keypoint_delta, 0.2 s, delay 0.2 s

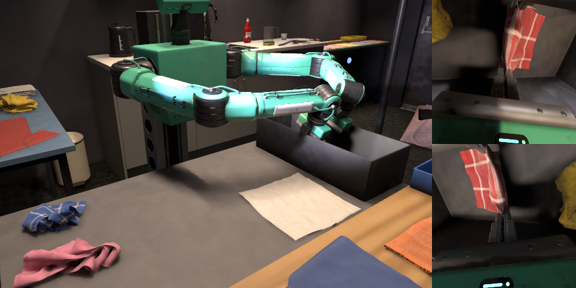R 307 471 1047, -17 94 31, 53 35 -77, 3. L 398 468 1108, -22 94 25, -51 -33 79, 3. Base. Camera 534, -1 40 92, 100 2 0

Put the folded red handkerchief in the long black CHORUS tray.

R517525474499498503504501496 L518524474498499503502502496 B500500500
